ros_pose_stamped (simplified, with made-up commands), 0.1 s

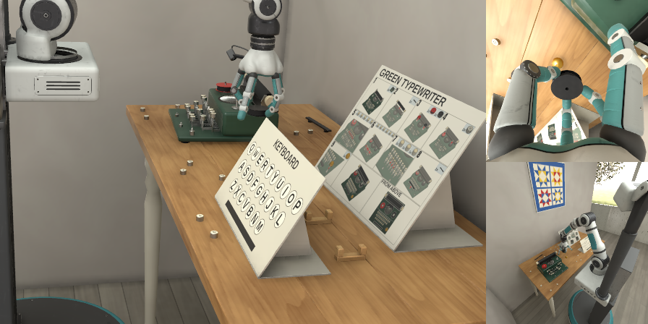R 553 -69 123, 0 -1 -100, 93 -36 1, 49, tips 0 -31 146, 91 -30 144, 19 27 146, -19 26 146, -100 -33 140. Base. Camera 29 -1715 580, 27 90 -33, 96 -27 7
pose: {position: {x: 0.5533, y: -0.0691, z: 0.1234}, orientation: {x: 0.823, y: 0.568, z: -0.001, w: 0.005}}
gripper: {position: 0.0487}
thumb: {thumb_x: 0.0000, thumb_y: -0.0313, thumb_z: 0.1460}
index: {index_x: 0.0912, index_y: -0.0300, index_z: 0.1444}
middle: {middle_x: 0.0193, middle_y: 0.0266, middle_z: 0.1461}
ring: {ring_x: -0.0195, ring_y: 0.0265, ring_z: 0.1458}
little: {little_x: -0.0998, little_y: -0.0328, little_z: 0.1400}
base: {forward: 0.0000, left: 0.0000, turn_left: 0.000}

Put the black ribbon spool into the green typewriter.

pose: {position: {x: 0.5461, y: -0.0121, z: 0.1413}, orientation: {x: 0.821, y: 0.571, z: 0.001, w: -0.002}}
gripper: {position: 0.0339}
thumb: {thumb_x: 0.0000, thumb_y: -0.0211, thumb_z: 0.1420}
index: {index_x: 0.0910, index_y: -0.0298, index_z: 0.1445}
middle: {middle_x: 0.0134, middle_y: 0.0195, middle_z: 0.1431}
ring: {ring_x: -0.0139, ring_y: 0.0193, ring_z: 0.1428}
little: {little_x: -0.0997, little_y: -0.0328, little_z: 0.1402}
